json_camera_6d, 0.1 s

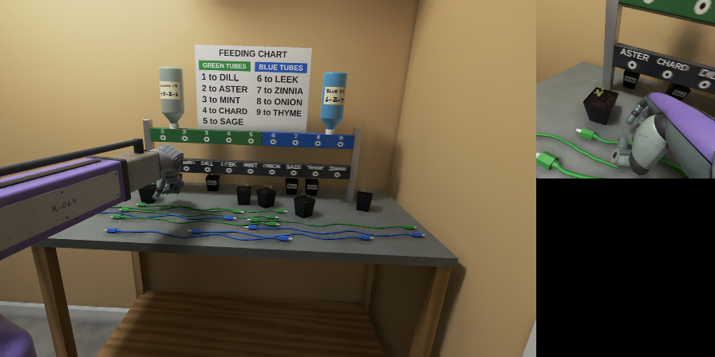R -392 65 1018, -46 83 30, 12 -27 95, 9, tips 17 28 104, 18 67 105, 7 36 87, -9 31 78, -18 32 70. Base. Camera 402, 3 -96 -28
{"arm": {"position": [-0.392, 0.065, 1.018], "rotation": [-0.878, -0.479, -0.023, 0.125, -0.274, 0.954], "gripper": 0.009, "thumb": [0.017, 0.028, 0.104], "index": [0.018, 0.067, 0.105], "middle": [0.007, 0.036, 0.087], "ring": [-0.009, 0.031, 0.078], "little": [-0.018, 0.032, 0.070]}, "base": [0.000, 0.000, 0.000]}

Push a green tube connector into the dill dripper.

{"arm": {"position": [-0.406, 0.090, 1.021], "rotation": [-0.877, -0.479, -0.023, 0.124, -0.273, 0.954], "gripper": 0.009, "thumb": [0.017, 0.027, 0.105], "index": [0.018, 0.067, 0.105], "middle": [0.007, 0.037, 0.087], "ring": [-0.009, 0.031, 0.077], "little": [-0.018, 0.033, 0.070]}, "base": [0.000, 0.000, 0.000]}
